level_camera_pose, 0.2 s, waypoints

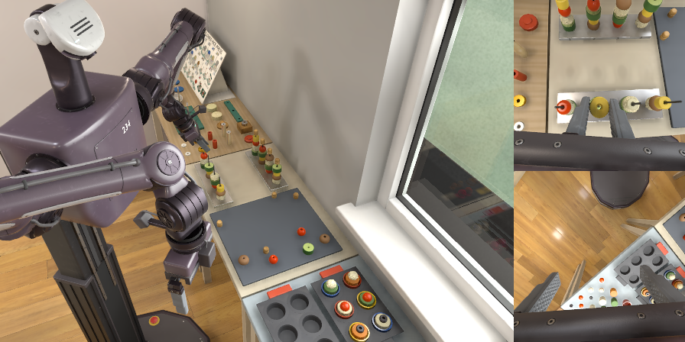R -123 688 477, 0 100 0, 27 0 96, 110. L -203 992 1319, 48 87 13, 27 -1 -96, 26. Base. Camera 1166, 0 65 76, 100 0 0
R469672369500600500527500596110 L449748580548587513527499404026 B500500500

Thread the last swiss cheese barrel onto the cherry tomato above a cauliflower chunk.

L445749591547587517535499406021
